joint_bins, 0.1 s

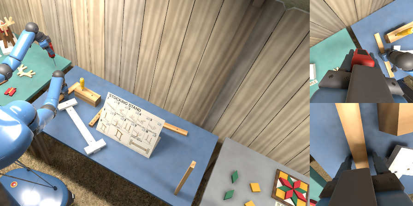R joints -18 42 52 0 -94 35, 642 -36 13, 0 0 -100, -30 -95 0, 66. L joints -7 66 55 11 -101 -39, 782 82 308, 31 -23 -92, -76 -64 -9, 46. Torso joints 611. Base. Camera -415 -807 1544, 63 5 -77, 26 -95 15

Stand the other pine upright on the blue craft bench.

128 128 127 128 128 128 70 128 128 128 128 128 128 98 128 128 128 128
